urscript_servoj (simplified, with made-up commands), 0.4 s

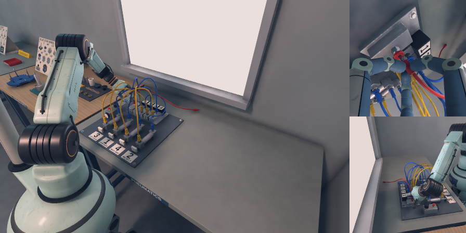R joints -40 52 76 -49 69 126, 531 241 86, 30 -60 -74, 40 -62 67, 10, tips 0 -12 130, 12 7 132, -12 4 133. Torso joints 303. Base. Camera -125 -522 693, 65 46 -60, 57 -82 -1
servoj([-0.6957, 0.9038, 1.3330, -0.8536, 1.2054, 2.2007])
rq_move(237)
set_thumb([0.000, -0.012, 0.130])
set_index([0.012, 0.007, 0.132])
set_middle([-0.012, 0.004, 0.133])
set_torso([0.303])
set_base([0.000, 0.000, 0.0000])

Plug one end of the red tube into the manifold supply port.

servoj([-0.6917, 0.9093, 1.3384, -0.8590, 1.1949, 2.2071])
rq_move(255)
set_thumb([0.000, -0.011, 0.130])
set_index([-0.003, 0.001, 0.122])
set_middle([0.005, 0.002, 0.120])
